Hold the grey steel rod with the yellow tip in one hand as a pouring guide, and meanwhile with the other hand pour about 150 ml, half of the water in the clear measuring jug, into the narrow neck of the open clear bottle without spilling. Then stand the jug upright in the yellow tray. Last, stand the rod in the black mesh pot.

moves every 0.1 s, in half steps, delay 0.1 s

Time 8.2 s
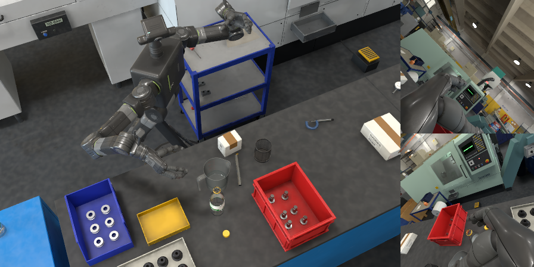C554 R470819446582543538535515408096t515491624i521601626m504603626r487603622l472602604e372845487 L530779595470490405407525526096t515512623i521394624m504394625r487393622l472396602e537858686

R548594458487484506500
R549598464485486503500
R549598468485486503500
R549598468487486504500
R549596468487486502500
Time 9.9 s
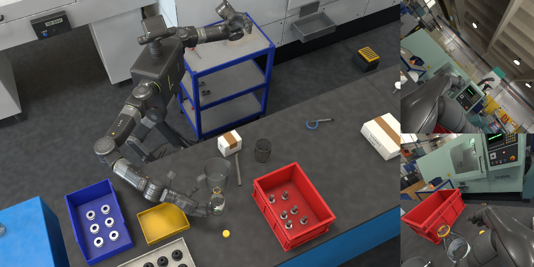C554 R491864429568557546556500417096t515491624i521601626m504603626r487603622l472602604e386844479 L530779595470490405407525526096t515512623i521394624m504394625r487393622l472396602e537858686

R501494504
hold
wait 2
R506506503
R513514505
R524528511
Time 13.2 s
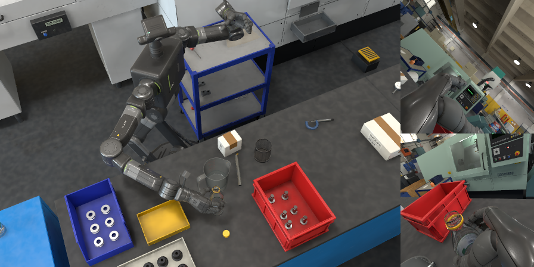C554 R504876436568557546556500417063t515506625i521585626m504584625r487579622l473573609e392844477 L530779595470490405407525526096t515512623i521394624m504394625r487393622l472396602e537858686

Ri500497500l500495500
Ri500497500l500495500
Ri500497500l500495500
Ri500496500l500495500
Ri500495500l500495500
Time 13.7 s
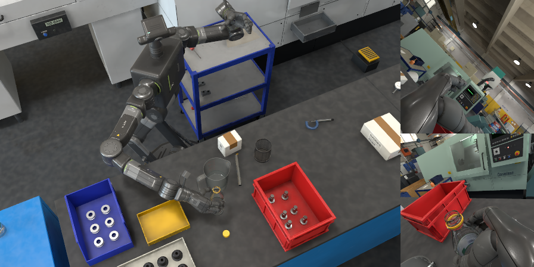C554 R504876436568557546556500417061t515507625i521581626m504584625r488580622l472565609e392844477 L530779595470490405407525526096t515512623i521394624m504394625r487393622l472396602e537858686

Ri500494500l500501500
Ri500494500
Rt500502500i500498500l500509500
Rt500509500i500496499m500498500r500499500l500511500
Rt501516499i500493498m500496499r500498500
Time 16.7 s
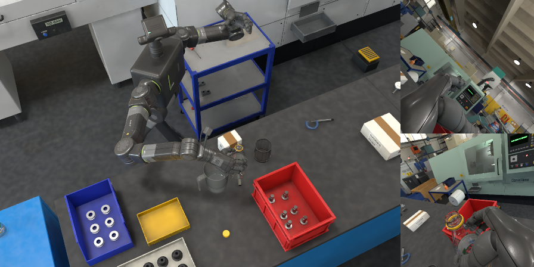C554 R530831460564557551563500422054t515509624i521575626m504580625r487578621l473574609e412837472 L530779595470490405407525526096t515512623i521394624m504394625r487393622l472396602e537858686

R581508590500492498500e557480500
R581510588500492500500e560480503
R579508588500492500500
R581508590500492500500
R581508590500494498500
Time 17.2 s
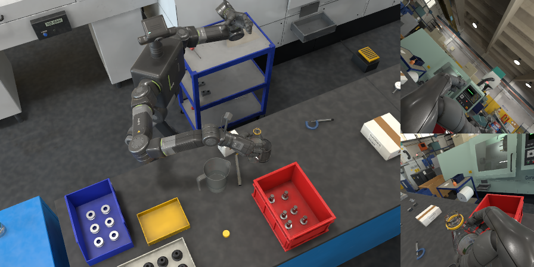C554 R550834481560557556568500427054t515509624i521575626m504580625r487578621l473574609e427833472 L530779595470490405407525526096t515512623i521394624m504394625r487393622l472396602e537858686

R581510590500494500500
R579510588500492500500
R581508590500492500500
R579510588500494500500
R577510587500494498500e585486538
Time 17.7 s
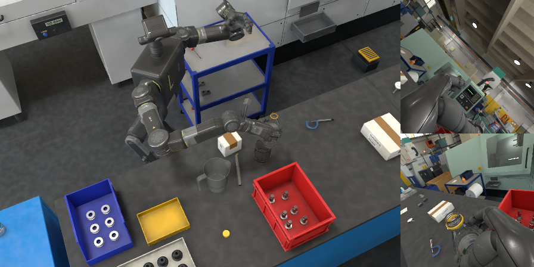C554 R570837503556557560572501431054t515509624i521575626m504580625r487578621l473574609e447831477 L530780595470490405407525526096t515512623i521394624m504394625r487393622l472396602e537858686

R574518585500494498500
R564534581500494500500
R553554575498494500500
R541576566
R532588561500496498500
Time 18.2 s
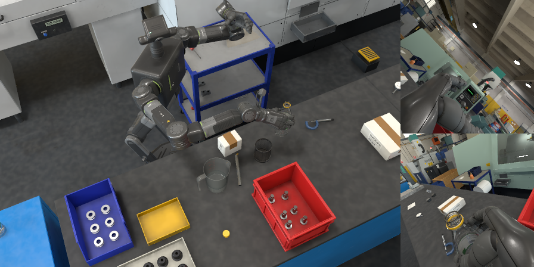C554 R586846523553557562576500435054t515509624i521575626m504580625r487578621l473574609e465830486 L530780595470490405407525526096t515512623i521394624m504394625r487393622l472396602e537858686

R526594558
R525590553500496500500
R521578542
R515566531500498500500
R509550520
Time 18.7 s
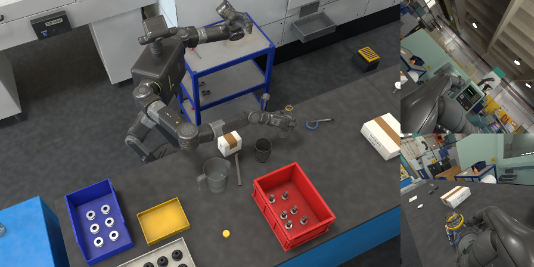C554 R592866535551557564578500437054t515509624i521575626m504580625r487578621l473574609e474840492 L530780595470490405407525526096t515512623i521394624m504394625r487393622l472396602e537858686

R506540511
R503526507
R501518504
R500506502
hold
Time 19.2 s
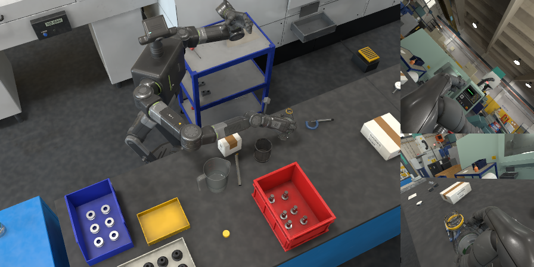C554 R595876538551557564578500437054t515509624i521575626m504580625r487578621l473574609e477846494 L530780595470490405407525526096t515512623i521394624m504394625r487393622l472396602e537858686

hold
Rt500517499i500491499m500497500r501498500
Rt499503501i500507499m500506500r501502500
Rt501482499i500529495m500523497r500516499l498510499
R498500502t500464490i500548485m500540489r500530495l497527494
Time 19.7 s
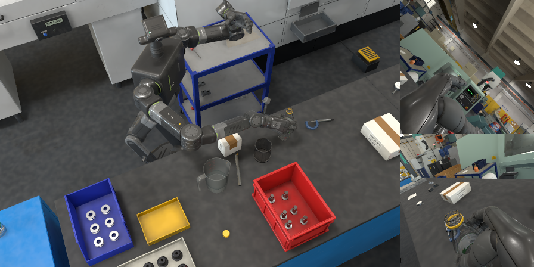C554 R595876538551557564578500437058t516509625i521580625m504585625r488581621l473574609e477846494 L530780595470490405407525526096t515512623i521394624m504394625r487393622l472396602e537858686

Rt501461484m500539485r500540488l497539484
Rt500475485m500523489r500535485l499534480
Rt499487489i500510493m500509494l501519485
Rm500505496r500509494l500509491
Rl500504496
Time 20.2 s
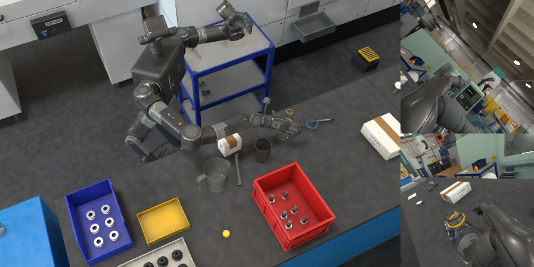C554 R595876538551557564578500437096t515465607i521628609m504628610r488629606l470620589e477846494 L530780595470490405407525526096t515512623i521394624m504394625r487393622l472396602e537858686

hold
Rl500501499
R495494495l500502498
R486486485
R473472473
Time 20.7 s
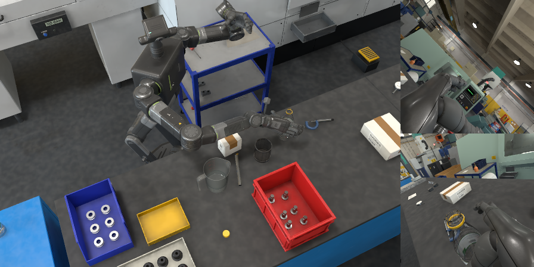C554 R594876538551557564578500437096t515464606i521630607m504631608r488631605l470624584e477846494 L530780595470490405407525526096t515512623i521394624m504394625r487393622l472396602e537858686

R456458453498498500500
R440448440494498499500e439460454 Le500502500
R423450433490496500500
R413454433484496501500
R406460434480494500500
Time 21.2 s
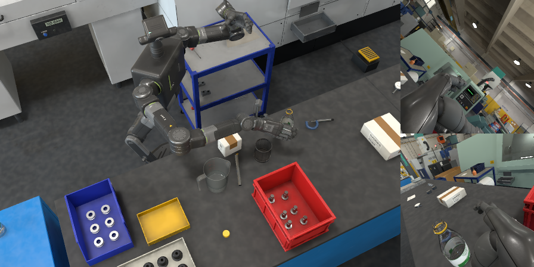C554 R582866525551560562579497438096t515463606i521630607m504631608r488631605l469625584e465839485 L530779595470490405407525526096t515512623i521394624m504394625r487393622l472396602e537858686

R404464436476494500500
R404468438475494502500
R402470437477494502500
R404476436479494504500
R402482433480494509500
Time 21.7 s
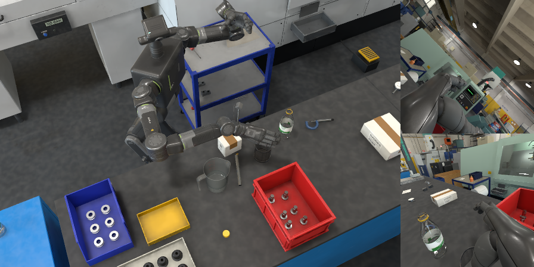C554 R559859508548571551581486443096t515463606i521630607m504631608r488631605l469625584e442835475 L530780595470490405407525526096t515512623i521394624m504394625r487393622l472396602e537858686

R402486433480494511500e411498488
R402488433481494513500e414502492
R402490433481494513500e417506497
R404490436484494511500e418510501
R402490435484494511500
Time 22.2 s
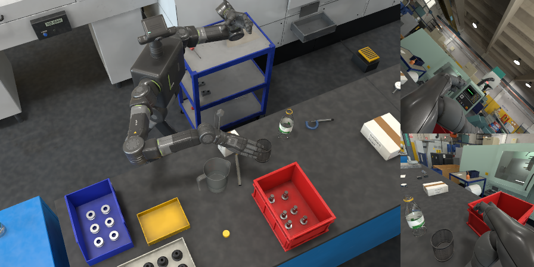C554 R535857491540582541585484449096t515463606i521630607m504631608r488631605l469625584e420835472 L530780595470490405407525526096t515512623i521394624m504394625r487393622l472396602e537858686

R402492433483494513500
R406500434485494517500
R410510435488494520500
R416520436494494523500
R429524446496494524500
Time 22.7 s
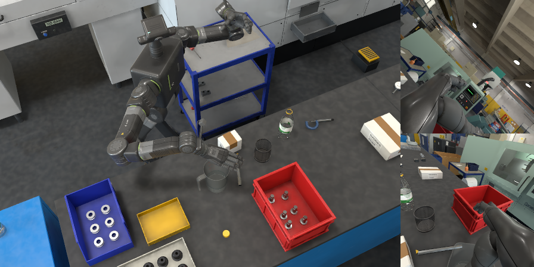C554 R512858474527591532589490455096t515463606i521630607m504631608r488631605l469625584e403839473 L530779595470490405407525526096t515512623i521394624m504394625r487393622l472396602e537858686

R446522460498494520500
R468512476497496514500
R486504489
R496500499
hold
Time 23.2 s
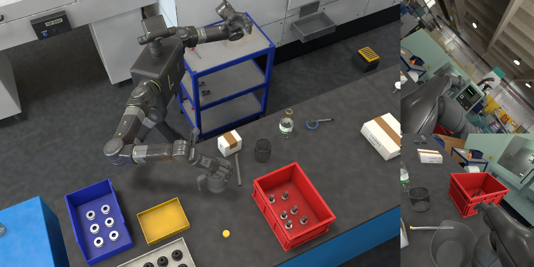C554 R502862466515594532591500458096t515463606i521630607m504631608r488631605l469625584e399841474 L530779595470490405407525526096t515512623i521394624m504394625r487393622l472396602e537858686

hold
R501508504
R502520509
R507538516
R508552522
R510556524
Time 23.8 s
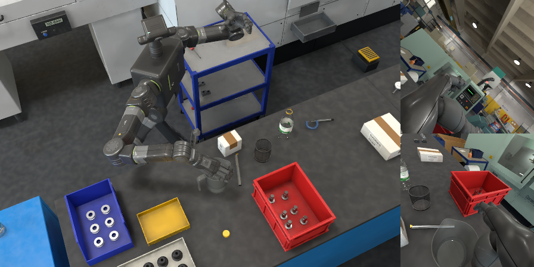C554 R502866467515594531591500458096t515463606i521630607m504631608r488631605l469625584e398841474 L530779595470490405407525526096t515512623i521394624m504394625r487393622l472396602e537858686

R508550522
R507534516
R504522509
R501510506
hold
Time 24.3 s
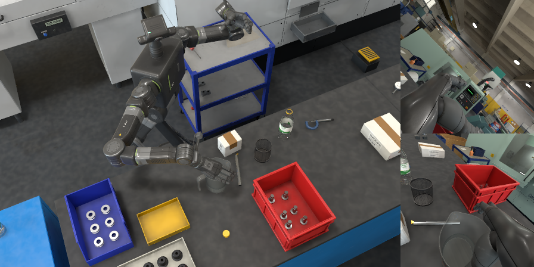C554 R504877471515594531591500458096t515463606i521630607m504631608r488631605l469625584e398842475 L530779595470490405407525526096t515512623i521394624m504394625r487393622l472396602e537858686

hold
hold
Rt500505505i500495505m500495505r500494505l501496505
hold
Ri500494505m500495504r500494505l501495505
Rt500503502i500493505m500494504r500495504l501495505
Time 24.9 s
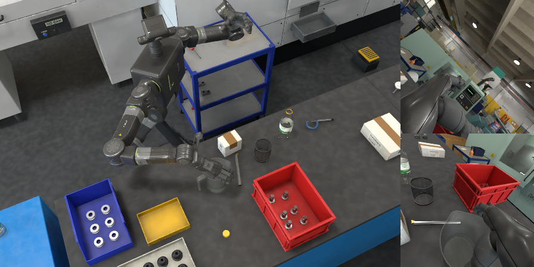C554 R504877471515594531591500458096t515466609i521627610m504628610r488628608l470623587e397842475 L530779595470490405407525526096t515512623i521394624m504394625r487393622l472396602e537858686

Rt500503502i500493505m500495504r500495504l501496504
Rt500503502i500494504m500495504r500495504
Rt500503502i500494504m500495504r500495504l501496503
Rt500503502i500494504m500495504r500494504l500496504
Ri500499501m500495504r500494504l500496503
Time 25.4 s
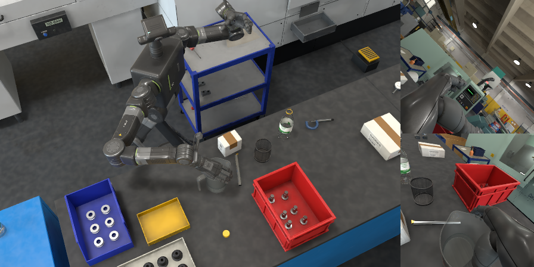C554 R504877471515594531591500458096t515472613i521617618m504619618r488619615l472615594e397842475 L530779595470490405407525526096t515512623i521394624m504394625r487393622l472396602e537858686

Rt500502501i500500499m500494503r500494503l500496504
Rt500503502m500494503r500494503l500495504
Rt500504503m500494503r500494503l500495504
Rt500504503i500501500m500498502r499495502
Rt500505503i500501500m500500499r499500500l500494504
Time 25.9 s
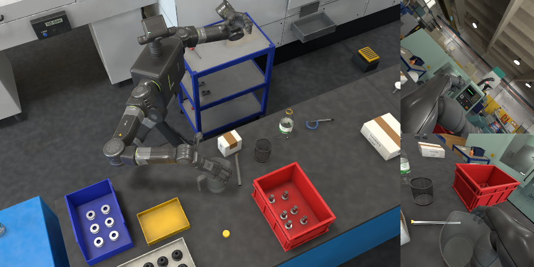C554 R504877471515594531591500458096t515477617i521616618m504612623r488609620l472608600e397842475 L530779595470490405407525526096t515512623i521394624m504394625r487393622l472396602e537858686

Rt500505503m500501499
Rt500507502i500495503m500494502r500499500l500499501
Rt500523505i500486505m500488503r501497501
Rt501539505i499478506m500483503r501494502
Rt501542503i499476506m500481502r500493502
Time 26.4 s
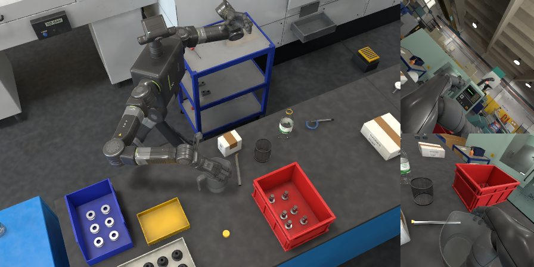C554 R504877471515594531591500458096t515484620i521615619m504611624r487608621l472603603e397842475 L530779595470490405407525526096t515512623i521394624m504394625r487393622l472396602e537858686

Rt500541503m500480502r500492502
Rr501491502
Rt498538502m501479502
hold
hold
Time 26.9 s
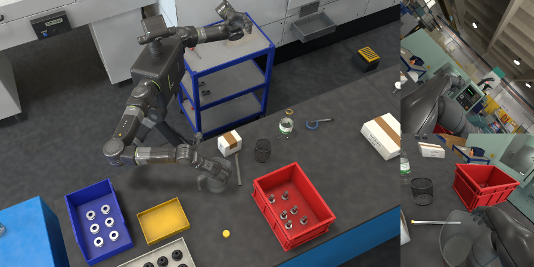C554 R504877471515594531591499458096t518487621i521615618m504612623r487608621l472603603e397842475 L530779595470490405407525526096t515512623i521394624m504394625r487393622l472396602e537858686

R502494500t495538502i500475507
R502490500500502500500
R503484496500508500500
R501480492500516498500t494538501i500474507m501476503
R501480486500528498500
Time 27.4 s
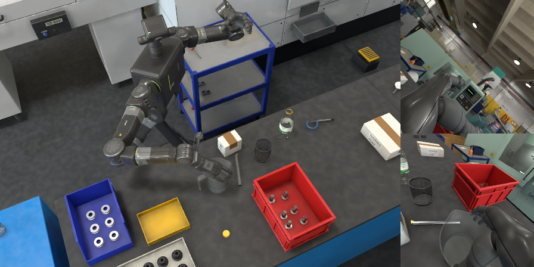C554 R504877470515594531590501456096t517486622i521616618m504613623r487609620l472603603e398842475 L530780595470490405407525526096t515512623i521394624m504394625r487393622l472396602e537858686

R497484481498536500500
R498488477498540500500t494537501
R498492477500540500500
R500494476500542500500
R500494476500542500500
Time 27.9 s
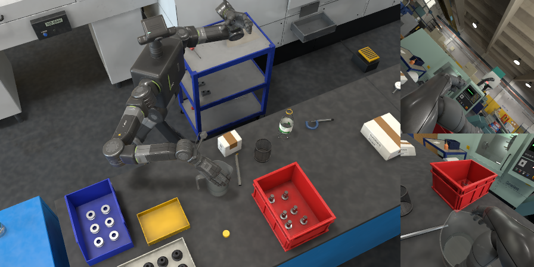C554 R505874465524594526574500433096t516487622i521616618m504613623r487610620l472603603e397842475 L530779595470490405407525526096t515512623i521394624m504394625r487393622l472396602e537858686

R500492476498542500500
R500492478500542500500t494536502r502489503l501500500
R500494478500542500500
R500494478500542500500
R500494478498542502500t495535502r501488503l500499501
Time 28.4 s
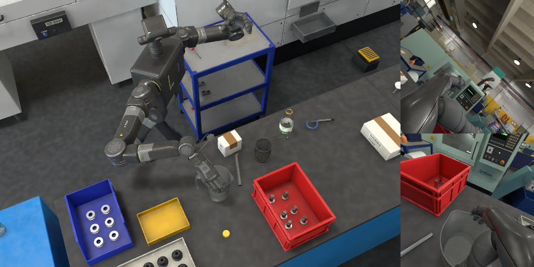C554 R505874458531594516546500411096t514487622i521616618m504613623r487610620l472604603e400842474 L530779595470490405407525526096t515512623i521394624m504394625r487393622l472396602e537858686

R500494478498542502500e530486493 Le500498500
R500494476500542500500
R502494476500542500500
R502496478500540500500
R500496478498540502500t497534502i500473507m500475503
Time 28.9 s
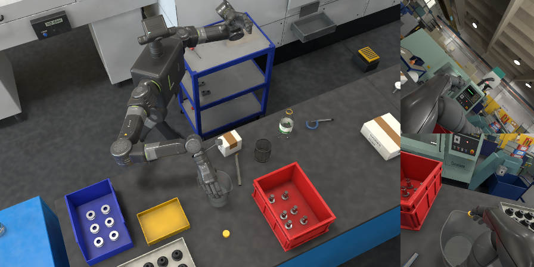C554 R506874451535594504512500401096t514486622i521616618m504613623r487610620l472603603e407839473 L530779595470490405407525526096t515512623i521394624m504394625r487393622l472396602e537858686

R500494478498542502500
R502496478500542500500
R502496478500542500500
R500496478500542500500
R500494478500542502500t498533502i499473507m501474503r501487503l500499501e549486501
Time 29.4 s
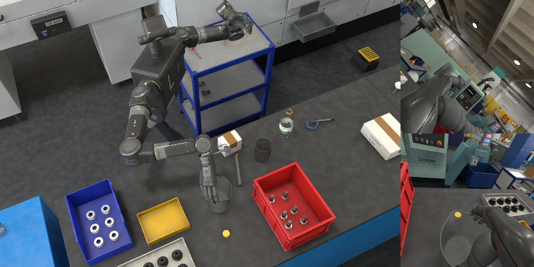C554 R506874444534594492477500403096t514486622i521616618m504613623r487610620l472603603e417837472 L530780595470490405407525526096t515512623i521394624m504394625r487393622l472396602e537858686

R502494478500542500500e548484503
R502494478500540500500e550488503
R502496480498538500500e544492504
R501502484498532502500l500501499e538492505
R500504490498524500500e530498503
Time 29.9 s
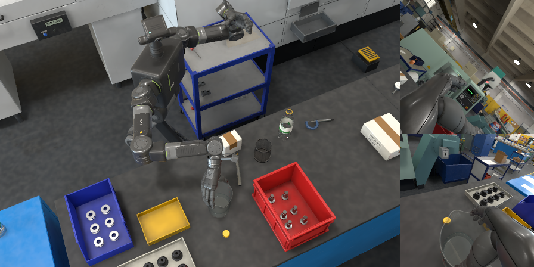C554 R507874438529594481445500417096t516486622i521616618m504613623r487609620l472602604e428835472 L530779595470490405407525526096t515512623i521394624m504394625r487393622l472396602e537858686

R499504496500514500500e520502502
R498502500
R498500502
hold
hold
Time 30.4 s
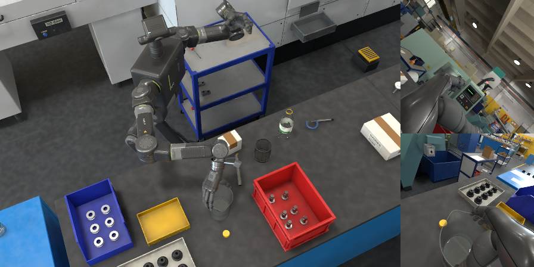C554 R507877435527594478436500423096t516486622i521616618m504612624r487609620l471602604e432835473 L530780595470490405407525526096t515512623i521394624m504394625r487393622l472396602e537858686

hold
hold
R497494504
hold
hold
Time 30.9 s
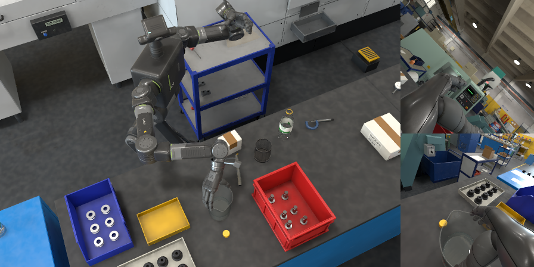C554 R507877435527594478436500423096t517486622i521616618m504612624r487609620l472602604e432835473 L530780595470490405407525526096t515512623i521394624m504394625r487393622l472396602e537858686

R497496506
R497500504t495525503i500480506m500482502r501491503l501501500
Rt498509502i500493503m500494502r500497501
R497500504t500499500i500501500m500501500r500501500l500501500
Rt499499499i500501499m500501499r500501499
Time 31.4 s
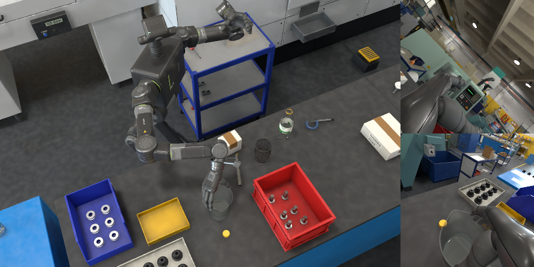C554 R507877435527594478436500423096t517485622i521616618m504613623r487610621l472602603e432835473 L530779595470490405407525526096t515512623i521394624m504394625r487393622l472396602e537858686

Rt499499499i500501499m500501499r500501499l499501499
Rt499499499i500501498m500502498r500502498l499502499
Rt499495497i500505496m500506495r500507495l500507495
Rt501487491i500511491m500510491r500513491l499515489
Rt499485489m500510491r501515489l498519483
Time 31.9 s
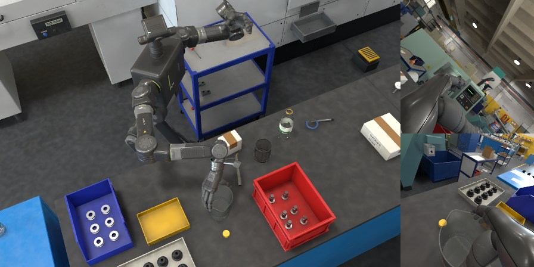C554 R507877436527594478436500423096t517481619i521620615m504617621r487613618l472604602e432835473 L530780595470490405407525526096t515512623i521394624m504394625r487393622l472396602e537858686

Rt496488490m500510491r501510492l498515486
Rt498494494r500507494
Rt500497497l499504495
Rr500502498l499503496
Rt500499499
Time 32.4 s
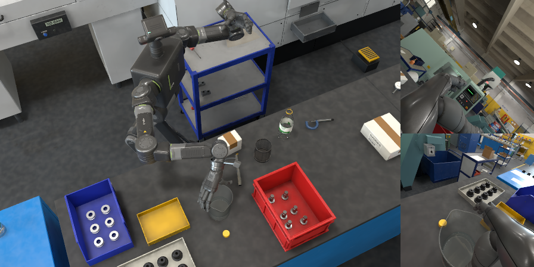C554 R507877436527594478436500423096t515464607i521630607m504630609r487630605l470623586e432835473 L530780595470490405407525526096t515512623i521394624m504394625r487393622l472396602e537858686

hold
hold
R497488504
R493476507
R490456510
R485440514
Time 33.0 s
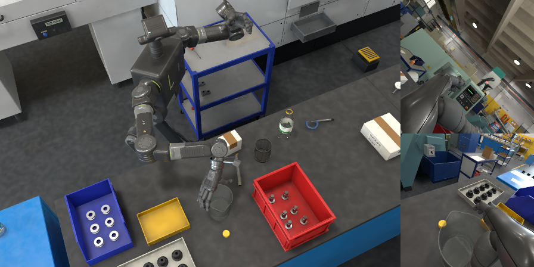C554 R506875436527594478436500423096t515464607i521630607m504631608r487631604l469624585e432834473 L530780595470490405407525526096t515512623i521394624m504394625r487393622l472396602e537858686

R485432516
R485434516
R488448512
R490462510
hold
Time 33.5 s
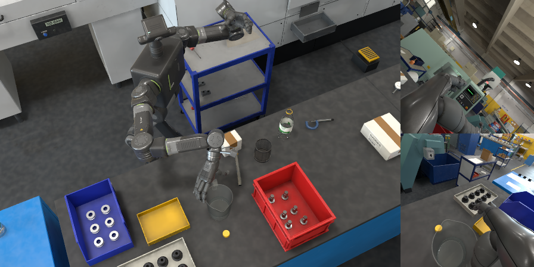C554 R503861439527594478436500423096t515464607i521630607m504631608r487631604l469624585e430831473 L530779595470490405407525526096t515512623i521394624m504394625r487393622l472396602e537858686

R497492504
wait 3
Rt500501500i499499501m500499500
Rt500505505i498494506m500481506r500491505l500500501
Rt501512511i496486512m500442501r499457511l501480516
Rt500518514i495482513m501423477r501420488l506442518
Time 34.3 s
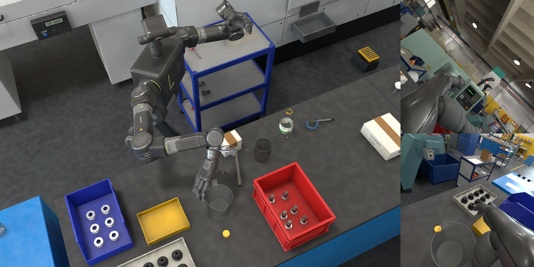C554 R503859439527594478436500423096t515465608i520628609m504625610r487628606l469624585e430830473 L530780595470490405407525526096t515512623i521394624m504394625r487393622l472396602e537858686

Rt500518511i496482510m502441462r502427464l509421488
Rr504460457l507441459
Rt500506502l503476462
Rm501498494r501498491l500498483
Rr500500494l501500495
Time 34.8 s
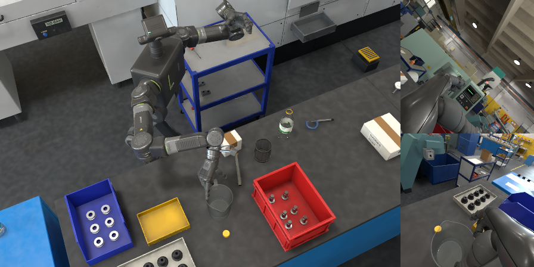C554 R503859439527594478436500423073t515487623i515606623m506545577r490540572l478538566e430830473 L530780595470490405407525526096t515512623i521394624m504394625r487393622l472396602e537858686

Rl501501497
R500494502t500509502i500491502
R506490503498494500500t500515502i500485502l500500499
R513482505498488500500t500515499i500484496
R523472506496478497500t500512494i500488492
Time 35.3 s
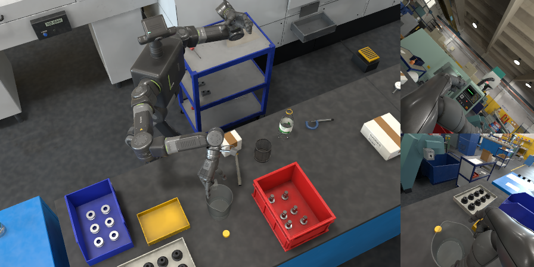C554 R503859439527594478437500423059t516496624i515597625m507544574r490540566l479539560e430830473 L530780595470490405407525526096t515512623i521394624m504394625r487393622l472396602e537858686

R533464508494470497500t499511487i500489485
R539458507492464497500t500510485i501489487
R543456508491462496500t501510489i501490492
R541458510491460496500t501508495i500500499
R538466513492460497500t501508497i501495498m500500499r500500499l500500499
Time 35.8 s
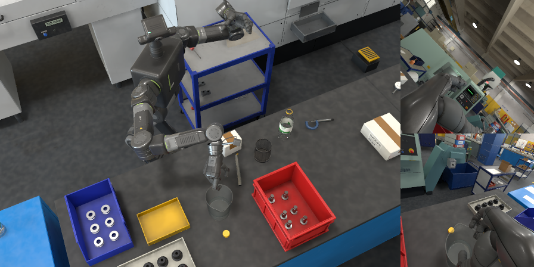C554 R512851440534592481457497410028t516516609i516575608m507544574r490540566l479539560e430828473 L530780595470490405407525526096t515512623i521394624m504394625r487393622l472396602e537858686

R531482518492462501500t500502499i500496499m499500500r500499500
R526496523491462504500t500502499m500500501r500500501e486498499
R519508528491462506500t500501500i500499500m500500501r500500501l501500500
R517514532491462506500t500505499i501493498m500500499r500501499l501500499
R516518533490462508500t501512496i502486494m500500497r500500497l501500497
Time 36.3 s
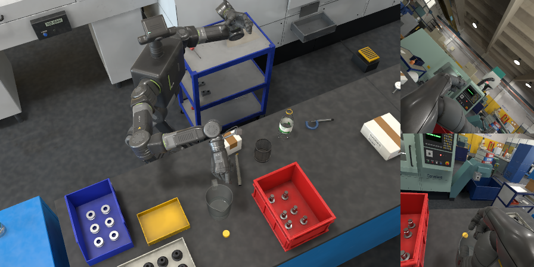C554 R520848444538592486489490401019t516523606i517571608m506544574r490540566l479539559e428827473 L530780595470490405407525526096t515512623i521394624m504394625r487393622l472396602e537858686

R516518533488462508500t501499500i500502500m500500501r499500500l500500501
R516518533490462508500i499507503m500500502r500500501
R516518533490462508500t500494502l500500502
R516518533490462508500
R515518531490462508500
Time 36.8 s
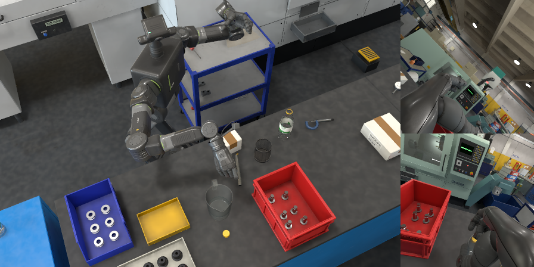C554 R524853452535593490522482404018t517524606i517570608m506544575r490540566l479539560e425830473 L530780595470490405407525526096t515512623i521394624m504394625r487393622l472396602e537858686

R514516533490462508500
R516516533490462508500
R516516533490462508500
R516518533490462508500
R516518533490462508500
